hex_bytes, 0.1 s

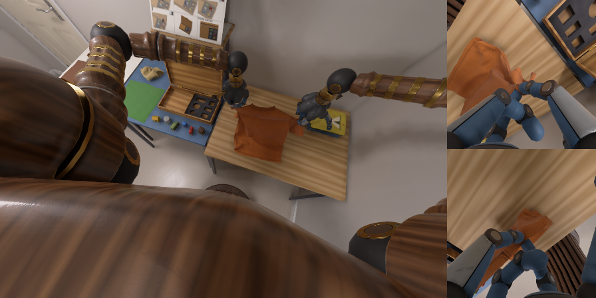R 404 675 426, 1 100 9, -39 9 -91, 0, tips 0 -8 177, 140 0 161, -1 12 179, 26 0 113. L 59 691 532, 3 100 9, -95 0 32, 1, tips 0 7 177, -26 0 114, -1 -13 179, -140 0 160. Base. Head 18 69. Camera 971, 0 93 36, 100 0 0

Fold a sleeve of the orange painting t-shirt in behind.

7F17998758198117F8FFF80080080080080080080080080080080080079A7FC86A8007F0801FFF800800800800800800800800800800800800800800800800800
